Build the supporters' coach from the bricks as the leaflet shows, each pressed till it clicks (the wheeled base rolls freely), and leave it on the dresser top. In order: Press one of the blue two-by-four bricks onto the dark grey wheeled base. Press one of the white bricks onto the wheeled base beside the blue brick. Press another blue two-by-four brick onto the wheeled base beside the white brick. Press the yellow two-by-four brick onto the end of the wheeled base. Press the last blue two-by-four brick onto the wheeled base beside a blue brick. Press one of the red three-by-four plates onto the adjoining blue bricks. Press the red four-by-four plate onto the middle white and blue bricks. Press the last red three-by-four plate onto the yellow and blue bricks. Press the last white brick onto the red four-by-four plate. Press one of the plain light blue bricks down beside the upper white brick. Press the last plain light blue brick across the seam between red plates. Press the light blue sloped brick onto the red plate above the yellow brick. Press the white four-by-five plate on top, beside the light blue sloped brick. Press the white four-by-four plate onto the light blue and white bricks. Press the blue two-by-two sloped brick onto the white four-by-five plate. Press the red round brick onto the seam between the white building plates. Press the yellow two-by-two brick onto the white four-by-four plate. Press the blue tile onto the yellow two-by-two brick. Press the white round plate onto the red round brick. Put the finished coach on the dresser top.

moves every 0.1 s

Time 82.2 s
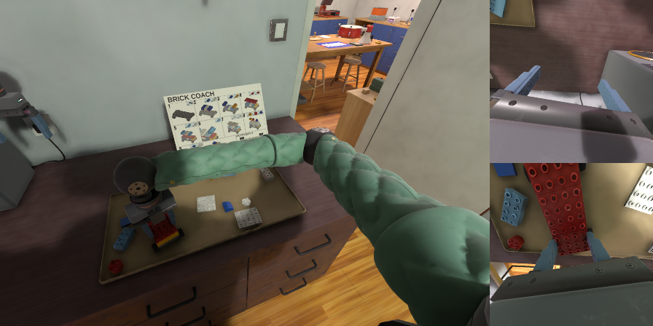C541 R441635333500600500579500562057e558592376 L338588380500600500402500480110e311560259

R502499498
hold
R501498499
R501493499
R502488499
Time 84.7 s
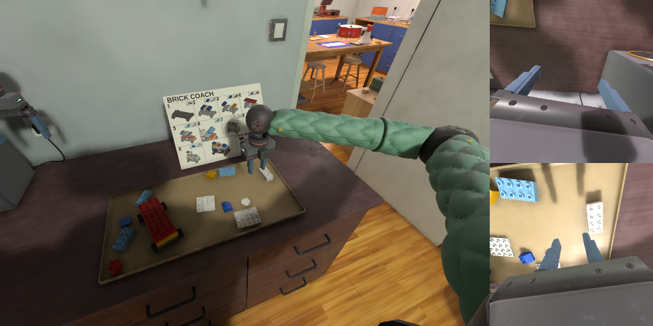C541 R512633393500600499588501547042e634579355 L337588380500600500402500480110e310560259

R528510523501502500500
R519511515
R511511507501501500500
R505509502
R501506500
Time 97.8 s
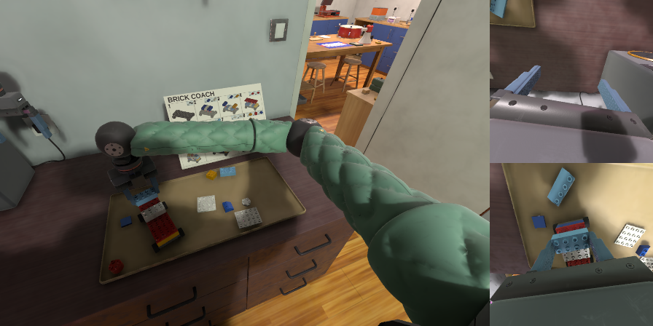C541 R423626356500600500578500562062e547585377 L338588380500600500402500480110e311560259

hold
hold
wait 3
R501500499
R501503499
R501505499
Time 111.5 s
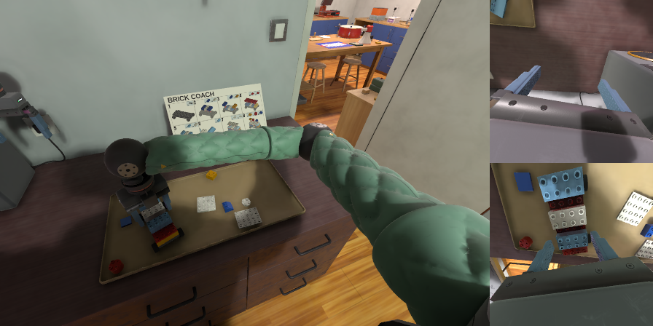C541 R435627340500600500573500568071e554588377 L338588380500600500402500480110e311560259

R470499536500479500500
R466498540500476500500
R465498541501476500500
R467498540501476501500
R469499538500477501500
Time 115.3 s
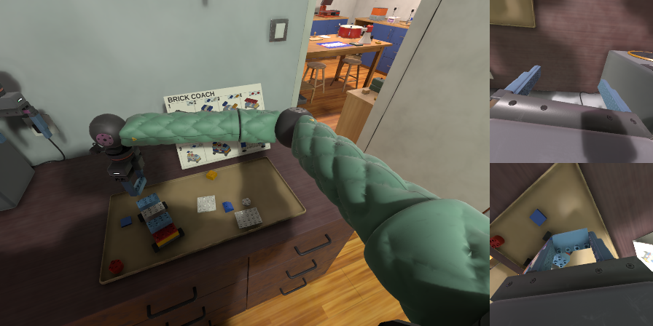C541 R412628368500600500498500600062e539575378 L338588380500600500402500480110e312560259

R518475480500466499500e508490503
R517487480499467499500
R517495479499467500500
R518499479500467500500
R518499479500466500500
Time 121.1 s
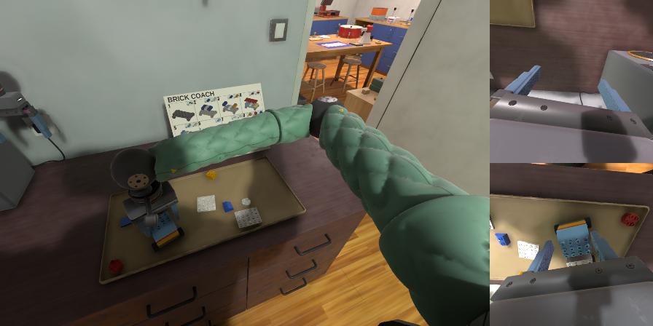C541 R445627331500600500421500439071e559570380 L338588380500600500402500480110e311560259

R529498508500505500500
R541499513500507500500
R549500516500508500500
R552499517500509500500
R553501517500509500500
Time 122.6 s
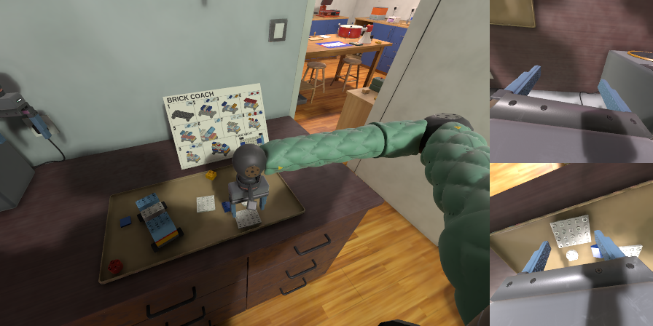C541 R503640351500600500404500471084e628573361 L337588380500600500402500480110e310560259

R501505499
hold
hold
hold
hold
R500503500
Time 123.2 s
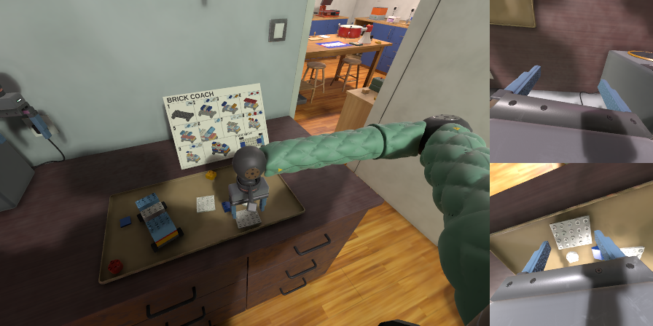C541 R503641352500600500404500471084e628573361 L337588380500600500402500480110e310560259

R500507500
R500509500500501500500
R501508499
R501508499
R501508499
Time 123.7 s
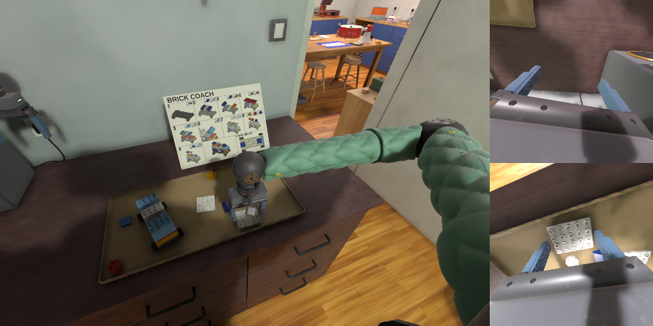C541 R503646352500600500404500471084e628576360 L337588380500600500402500480110e310560259

R501505499
hold
hold
R501498499500500500491
hold
R501499499
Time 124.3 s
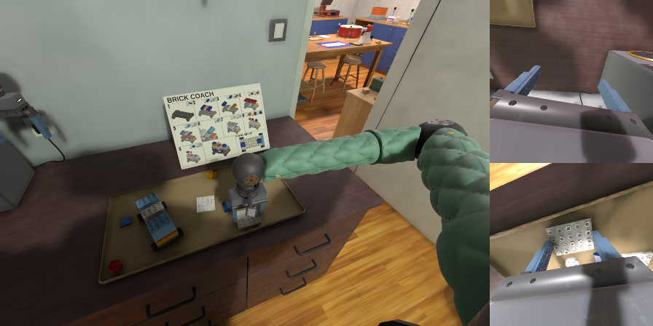C541 R503647352500600500404500471076e628577360 L337588380500600500402500480110e310560259

hold
hold
R501500499
R501502499500500500460
R501501500500500500460
R501499500500500500490
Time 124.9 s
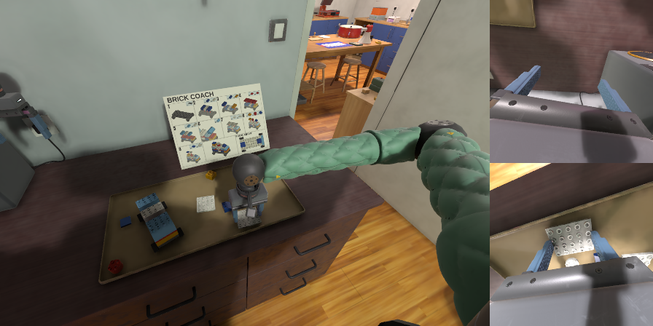C541 R503648352500600500404500471072e628577360 L337588380500600500402500480110e310560259

R501492499500500500490
R500482499500500500490
R494469498500503500500
R486460496500508500500
R476460494500513500500e472484518
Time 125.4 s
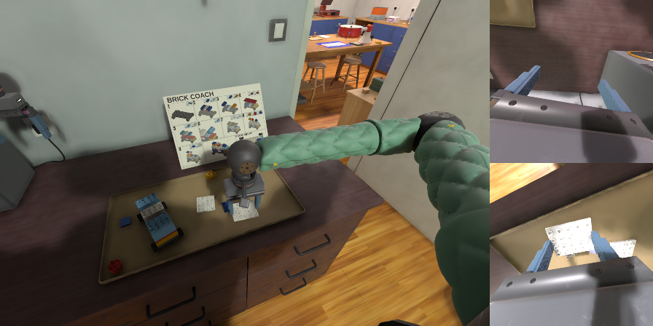C541 R499634351500600500402500479072e625572363 L337588380500600500402500480110e310560259

R467463493500517500500e462488521
R460471492500520500500e453494522
R456480491500523500500e448500521
R453489489500525501500e445504519
R452495490501525501500
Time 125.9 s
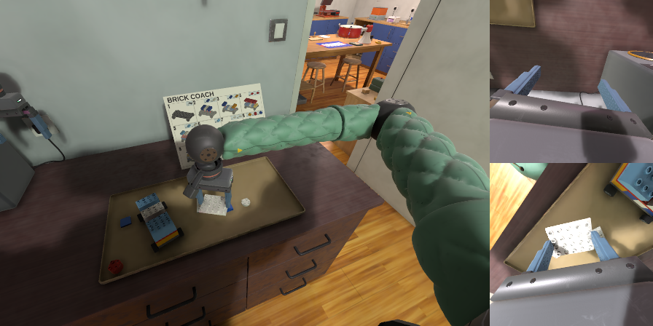C541 R476623346500600500402500520072e601569374 L337588380500600500402500480110e311560259

R451498489501525501500
R451498489500526501500
R452499489500525501500
R452499489500525500500
R455499490500524500500
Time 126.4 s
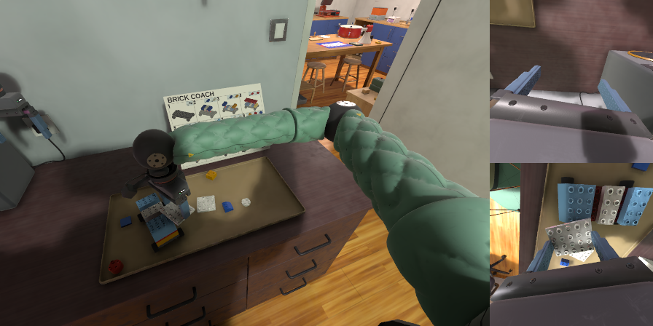C541 R449623341501600499422501563072e571573379 L338588380500600500402500480110e311560259

R459499491500522501500
R469500493501516501500
R481501495501510501500
R491500497500506501500
R498500499
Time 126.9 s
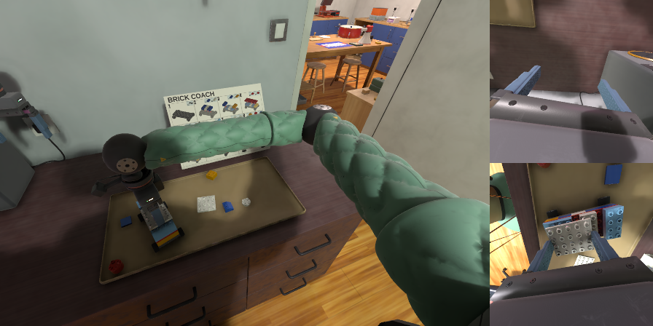C541 R437624339500600500439500579072e556575379 L338588380500600500402500480110e312560259

hold
R501499499
hold
hold
hold
hold
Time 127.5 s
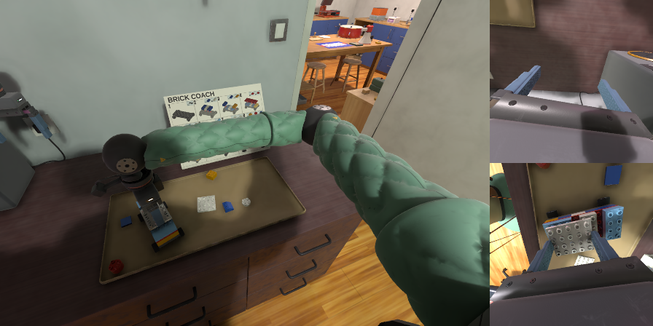C541 R437624339500600500438500579072e556576379 L338588380500600500402500480110e311560259

hold
R501500499
R501503499
R501505498
R501505499
R501506499
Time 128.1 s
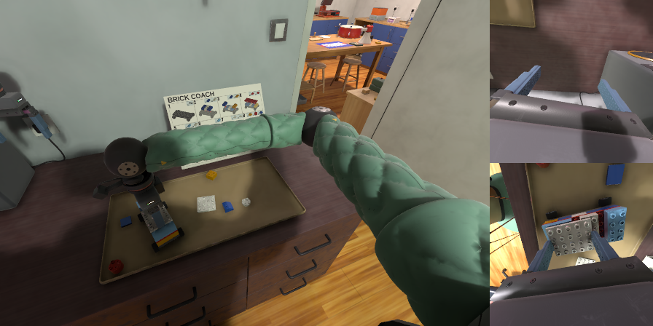C541 R437627339500600500438500579072e556577379 L338588380500600500402500480110e311560259

R501506499
R502506499
R501507499
R501510499
R501512499
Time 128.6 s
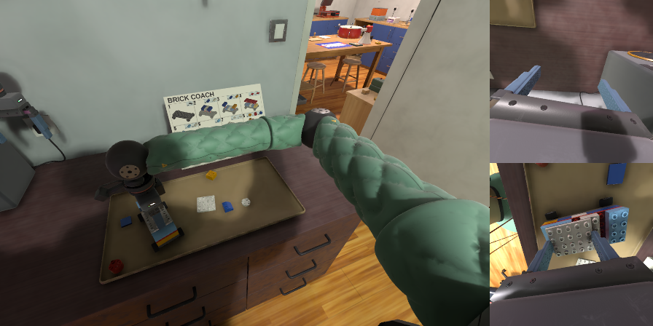C541 R436628339500600500438500579073e555578379 L338588380500600500402500480110e311560260

R501514499
R501516499
R502517499
R502516499
R502517499
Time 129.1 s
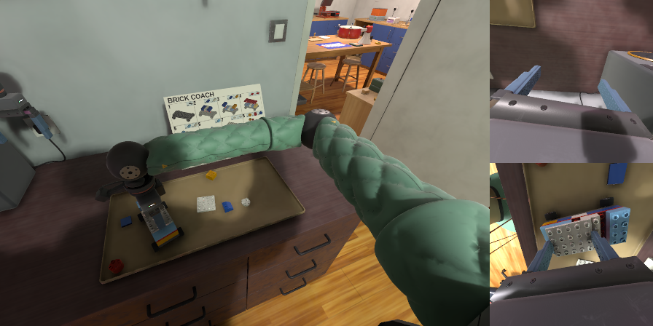C541 R436629340500600500438500579072e555579380 L337588380500600500402500480110e311560260

hold
R502518499
hold
hold
R502517498
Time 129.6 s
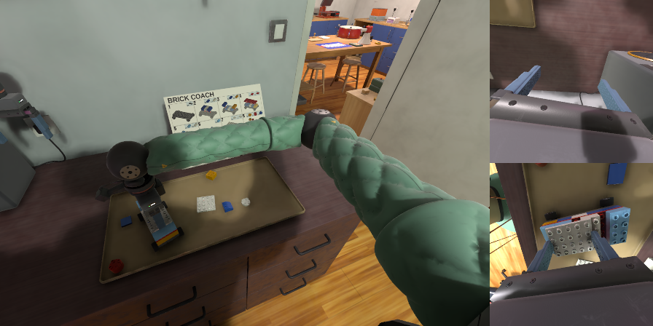C541 R436629340500600500438500579072e555579380 L337588381500600500402500480110e311561260

R502510498
R502503498
R502500499
R502498498500500500510
R502498498500500500509
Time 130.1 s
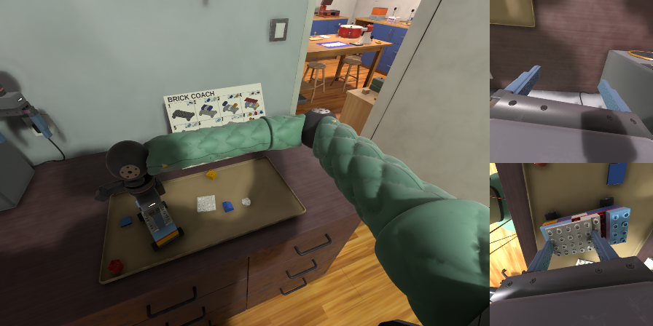C541 R437629339500600500438500579072e556578379 L338588380500600500402500480110e312560259

hold
hold
R502498499
R501493499
R502487500
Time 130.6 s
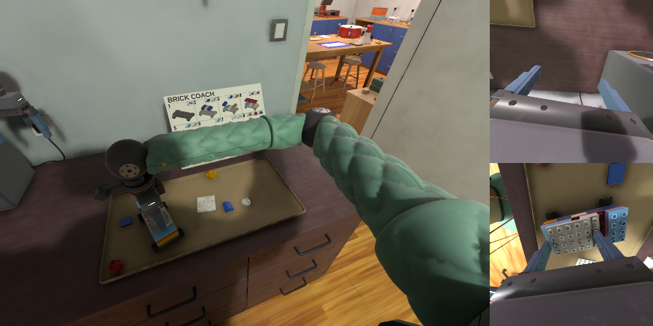C541 R437627339500600500438500579081e556578379 L338588380500600500402500480110e311560259

R507488505501503500500
R514493511500506500500
R525496521500511500500
R534498529500515500487
R540499535500518500500
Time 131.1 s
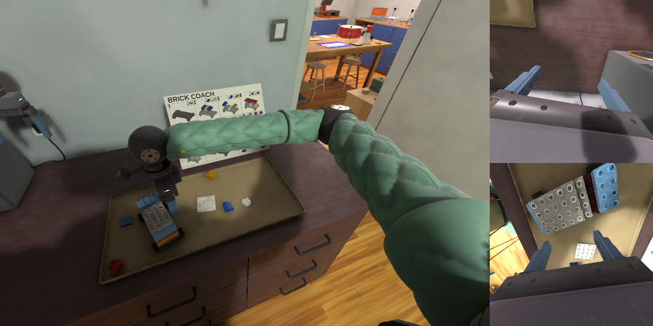C541 R448624349500600500454500589070e568576379 L338588380500600500402500480110e311560259

R541499536500519500500
R539501533500518500500
R533504529500515500500
R526513523500512500500
R517522514501507500500
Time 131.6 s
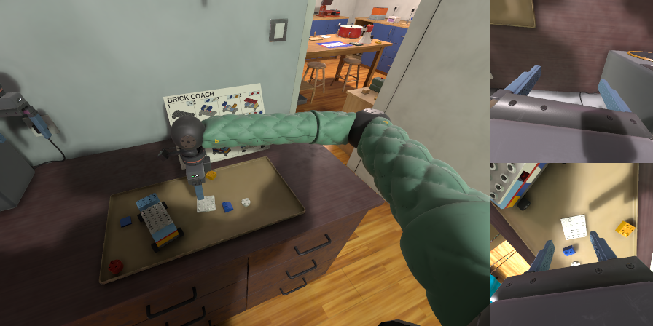C541 R465628365500600500480500598068e590577376 L337588380500600500402500480110e311560259

R509530507501504499500
R503530502
R501523499500500500500
R501514499
R502506499
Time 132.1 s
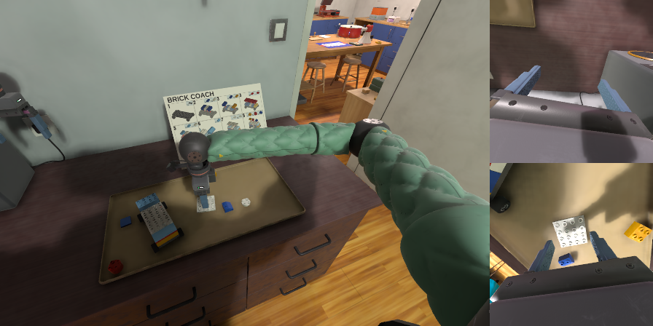C541 R467641366500600500482500598068e592584374 L337588380500600500402500480110e311560259

hold
hold
hold
R500503499
R500507499
R501509499
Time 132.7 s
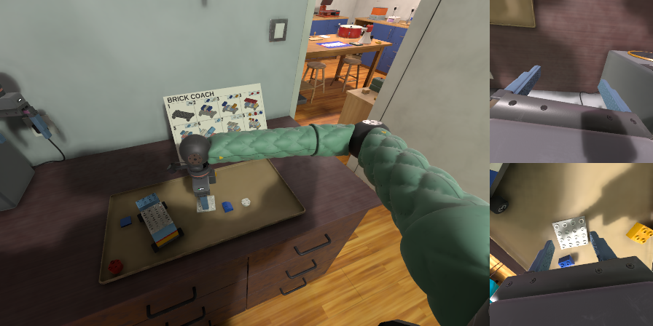C541 R466643366500600500482500598068e592585373 L337588380500600500402500480110e311560259

R501509499
R501509499
R501508499
hold
R501500499
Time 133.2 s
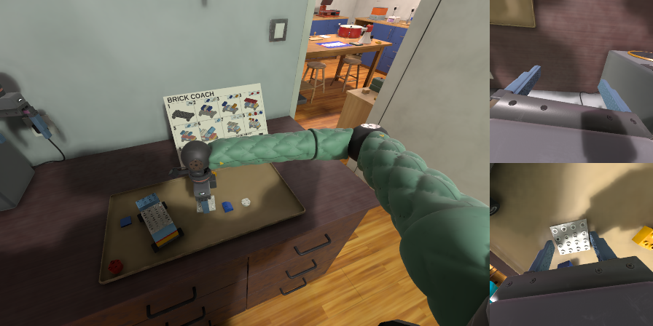C541 R466647366500600500482500598068e592587373 L337588380500600500402500480110e311560259

hold
hold
R501499499500500500490
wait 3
R501499500
R501501500
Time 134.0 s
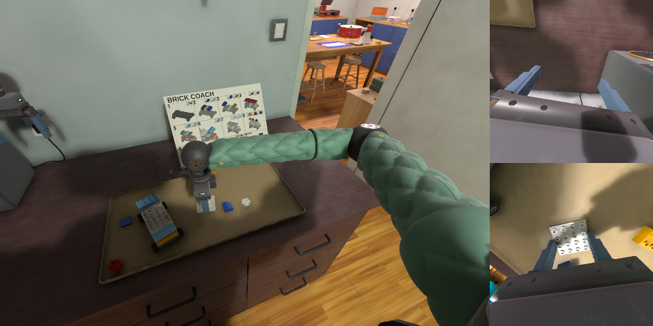C541 R466647366500600500482500598058e592587373 L337588380500600500402500480110e311560259

R501501499500500500460
R501500499500500501460
R501500499500500501490
R501500499500500500490
R499495499500502500490
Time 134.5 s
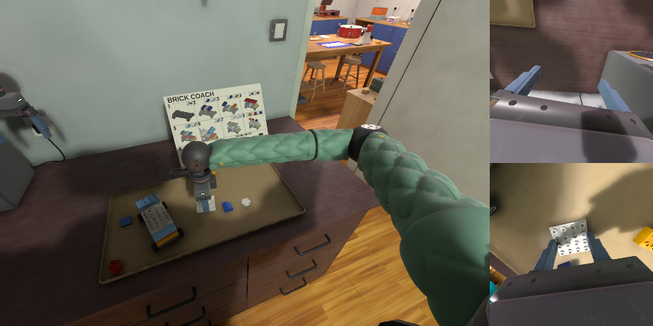C541 R466648366500600500482500598056e592588373 L337588380500600500402500480110e311560259

R495485497500505500500
R486472494500511500500
R475463491500519500500
R468459489500524500500
R463458487500528500500
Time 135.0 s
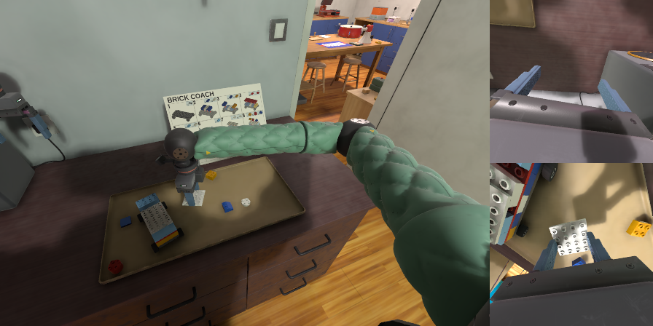C541 R456633363500600500509500600056e581584376 L337588380500600500402500480110e311560259

R461464486501530500500e453491508
R459474485500532500500e450495505
R458484485500533500500
R459494485500532500500
R464501487501528501500
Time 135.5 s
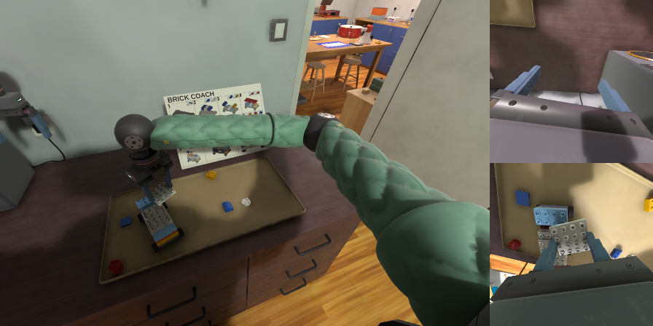C541 R434622355501600499563500577056e557582378 L338588380500600500402500480110e311560259

R474503491501520501500
R484503494500513501500
R494502497500506500500
hold
hold
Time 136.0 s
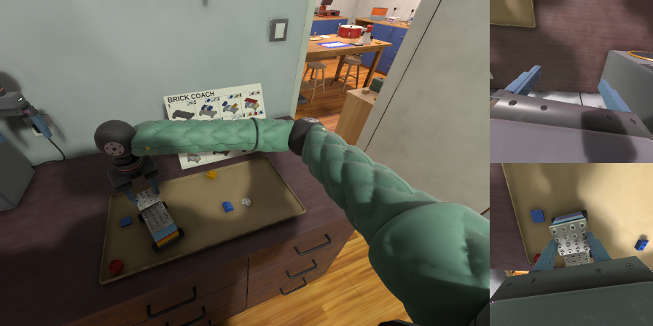C541 R426624353500600500578500562056e548584377 L338588380500600500402500480110e311560259

R501499499500500501500
R501499499
hold
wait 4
R501500499
R502503498
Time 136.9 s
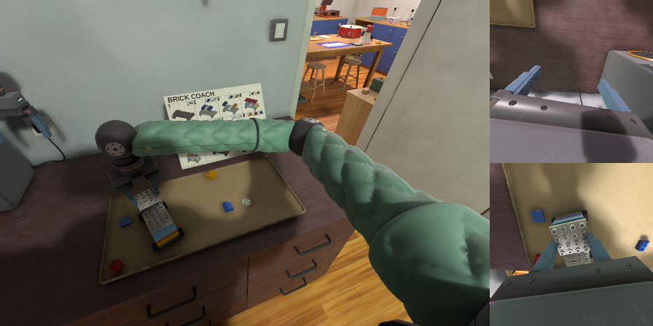C541 R426624353500600500578500562056e549584377 L338588380500600500402500480110e311560259

R502505497
R501505498
R501505499
R501505499
R501506500
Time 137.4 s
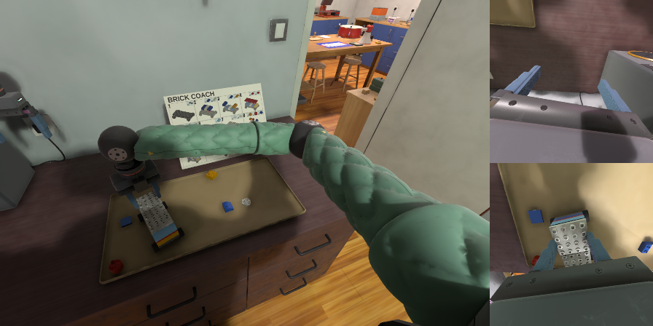C541 R426628352500600500578500562056e549586377 L338588380500600500402500480110e311560259

R501506500
R501508499
R501511499
R501514499
R502516499
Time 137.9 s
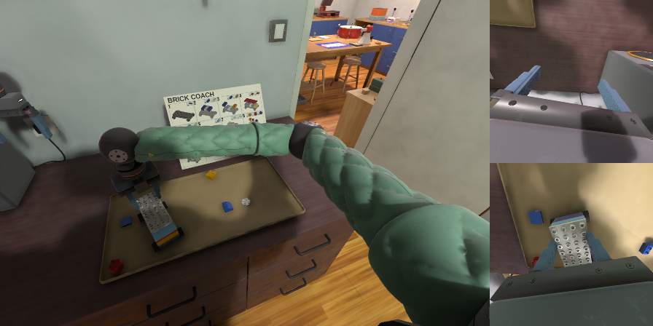C541 R425629353499600501579500562056e548587377 L338588380500600500402500480110e311560260

R502515499
R502516499
R502517499
hold
hold
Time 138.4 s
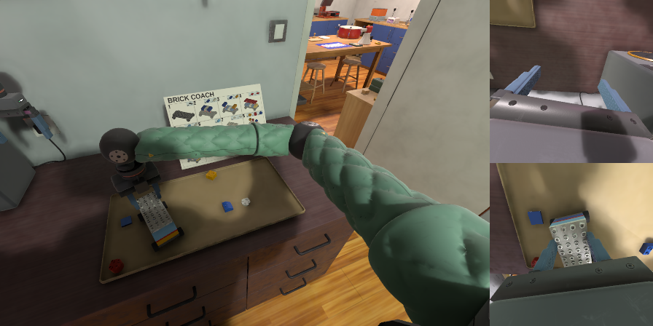C541 R425629354499600501579500562056e548587377 L337588381500600500402500480110e311561261

hold
hold
hold
hold
R502510498
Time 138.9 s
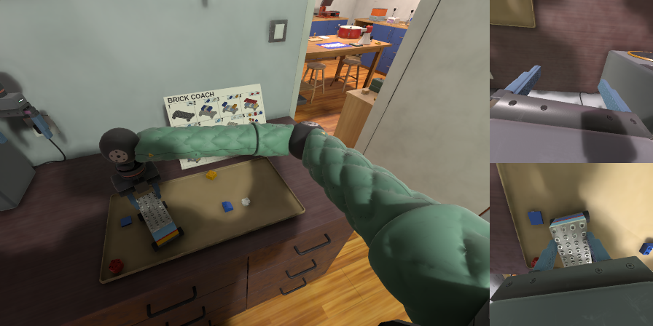C541 R425629354499600500579500562056e548587377 L337588381500600500402500480110e311561261

R502504498
R502501498
R502500498500500500510
R502499498500500500509
hold
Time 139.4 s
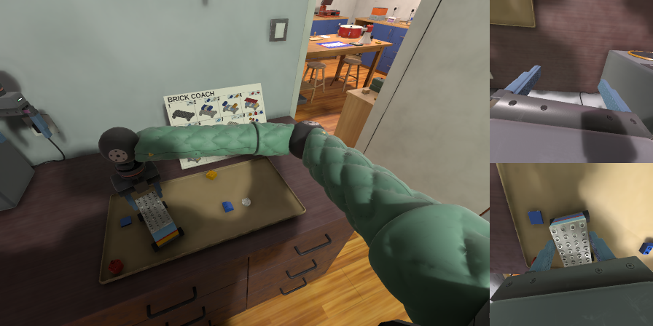C541 R426629353500600500579500562065e549587377 L338588380500600500402500480110e311560259

hold
R501498499
R501492499
R503487499500499500500
R508488500500496500500
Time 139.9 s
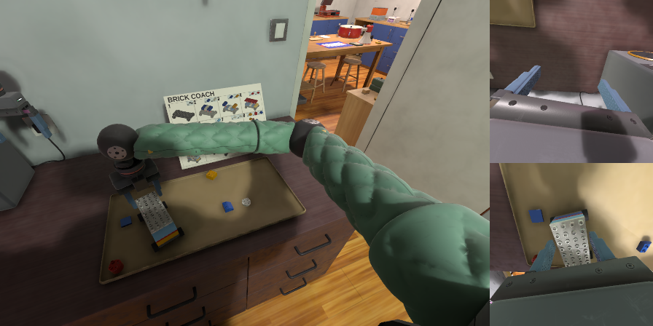C541 R426626352500600500578500563065e549585377 L338588380500600500402500480110e312560259

R517493502500491500500
R531496504500482500500
R544498506500474500477
R550501507500469500500
R552503508500468500500
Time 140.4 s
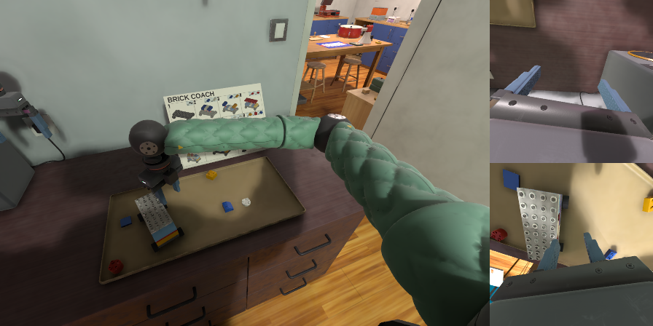C541 R446625355500600500545500589042e567582378 L338588380500600500402500480110e311560259

R553506508500468499500
R552509507500469499500
R551512507500469500500
R551514508500469500500
R548515507500470500500
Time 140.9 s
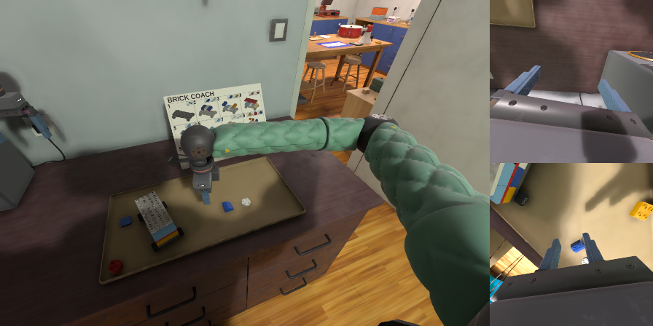C541 R473632360499600501488499599042e596580373 L337588380500600500402500480110e311560259

R544515506500473499500
R533515504499480499500
R522514503499487500500
R511512501500493500500
R505510500
